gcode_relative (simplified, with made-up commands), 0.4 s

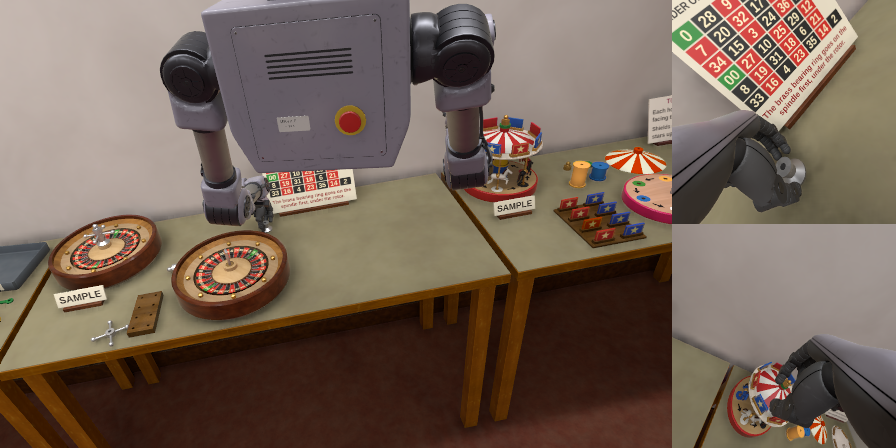R 532 -329 439, 15 -14 -98, 99 -3 16, 10, tips 15 29 124, 22 64 126, 5 44 74, -11 40 66, -27 38 59. L 502 337 26, 2 0 -100, -100 9 -2, 40, tips 15 -20 124, 23 -75 125, 5 -74 125, -11 -40 66, -27 -38 60. Base. Camera -729 -121 879, 81 14 -57, 10 -99 -10

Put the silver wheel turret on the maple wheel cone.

T2 G91 G1 X0.0 Y0.0 Z0.0 A0.0 B0.0 C0.0 S26.5
T2 M100 (thumb) 0.0 -5.3 0.0
T2 M100 (index) -0.3 6.9 0.0
T2 M100 (middle) 0.0 5.5 0.0
